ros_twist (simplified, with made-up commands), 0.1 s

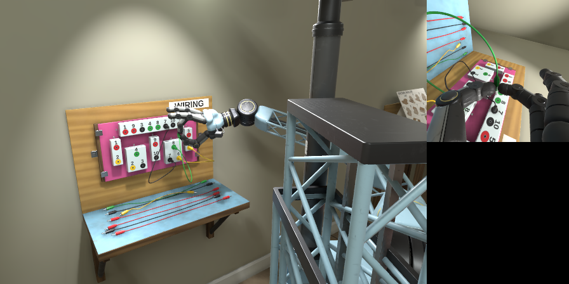R -431 657 1053, -96 -15 -26, -22 -24 95, 4, tips 0 -17 160, 30 94 176, 0 10 162, -30 95 176. Base. Camera -314 -413 1342, 1 96 -29, 100 -2 -1

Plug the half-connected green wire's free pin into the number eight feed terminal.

twist: {linear: {x: 0.045, y: -0.116, z: -0.028}, angular: {x: 0.49, y: -0.06, z: 0.42}}
gripper: {position: 0.000}
thumb: {thumb_x: 0.000, thumb_y: 0.015, thumb_z: -0.015}
index: {index_x: 0.000, index_y: 0.000, index_z: 0.000}
middle: {middle_x: 0.000, middle_y: -0.025, middle_z: -0.025}
ring: {ring_x: 0.000, ring_y: 0.000, ring_z: 0.000}
cmd_vel: {linear: {x: 0.000, y: 0.000}, angular: {z: 0.00}}
